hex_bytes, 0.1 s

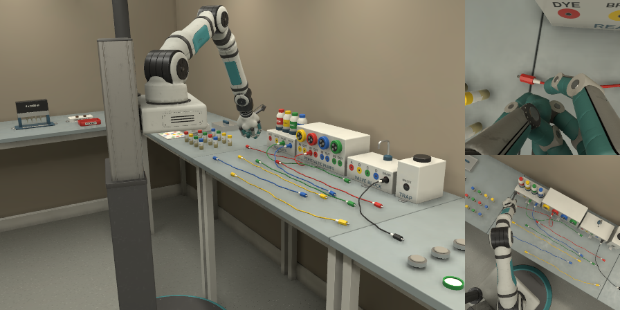R 76 509 2115, 15 85 50, -29 52 -80, 22, tips 0 31 91, 16 -5 146, -4 -10 126, 7 -13 109, -15 -5 146. Base. Camera 578, -1 27 96, 100 3 0

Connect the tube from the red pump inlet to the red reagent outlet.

80880582982B748700CD8800800800800800800800800800800800800800800800800800800
